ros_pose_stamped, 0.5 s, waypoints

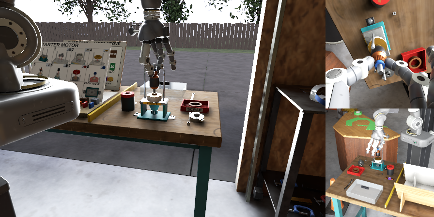R 509 -60 189, 7 -1 -100, 100 1 7, 17, tips 0 -22 175, 30 97 176, 0 18 177, -30 95 176. Base. Camera -167 -529 329, 79 50 -34, 54 -84 1
pose: {position: {x: 0.5085, y: -0.0602, z: 0.1886}, orientation: {x: 0.705, y: 0.709, z: 0.021, w: 0.027}}
gripper: {position: 0.0171}
thumb: {thumb_x: 0.0000, thumb_y: -0.0221, thumb_z: 0.1754}
index: {index_x: 0.0303, index_y: 0.0969, index_z: 0.1758}
middle: {middle_x: 0.0000, middle_y: 0.0183, middle_z: 0.1772}
ring: {ring_x: -0.0303, ring_y: 0.0947, ring_z: 0.1765}
base: {forward: 0.0000, left: 0.0000, turn_left: 0.000}

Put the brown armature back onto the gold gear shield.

pose: {position: {x: 0.5089, y: -0.0602, z: 0.1778}, orientation: {x: 0.705, y: 0.709, z: 0.021, w: 0.027}}
gripper: {position: 0.0022}
thumb: {thumb_x: 0.0000, thumb_y: -0.0087, thumb_z: 0.1705}
index: {index_x: 0.0303, index_y: 0.0973, index_z: 0.1756}
middle: {middle_x: 0.0000, middle_y: -0.0014, middle_z: 0.1693}
ring: {ring_x: -0.0303, ring_y: 0.0944, ring_z: 0.1766}
